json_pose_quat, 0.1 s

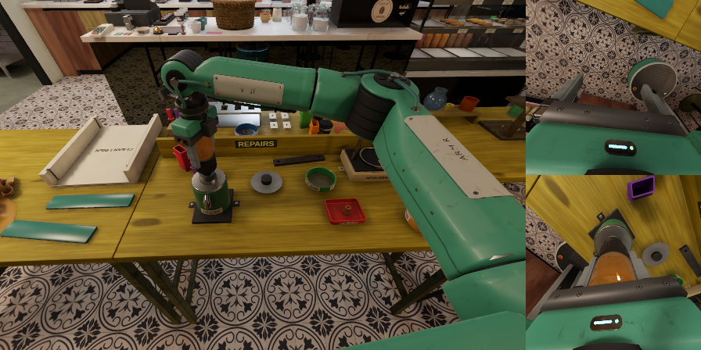R 613 61 202, -1 1 -100, 83 -56 -1, 57. L 379 570 274, 0 0 -100, 0 -100 0, 110. Base. Head -10 44. Camera 135 -11 577, 71 -13 -70, -17 -99 0
{"right": {"position": [0.613, 0.061, 0.202], "rotation": [0.005, -0.885, -0.466, 0.001], "gripper": 0.057}, "left": {"position": [0.379, 0.570, 0.274], "rotation": [0.001, 1.000, 0.000, -0.001], "gripper": 0.110}, "base": [0.000, 0.000, 0.000], "head": [-0.173, 0.768]}

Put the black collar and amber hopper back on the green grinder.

{"right": {"position": [0.613, 0.062, 0.198], "gripper": 0.051}, "head": [-0.171, 0.768]}
